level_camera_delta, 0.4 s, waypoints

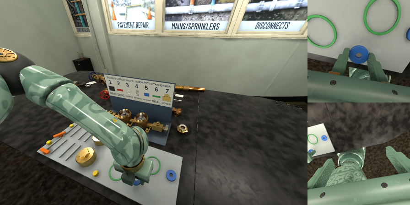R 304 93 94, 1 100 0, 94 0 -35, 110. L -61 445 154, -1 100 0, 95 1 -31, 39. Base. Head 6 36. Camera 501, 0 59 81, 100 0 0

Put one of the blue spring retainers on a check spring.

R499500500500499501500 L483428552499500500490 B500500500 E498500
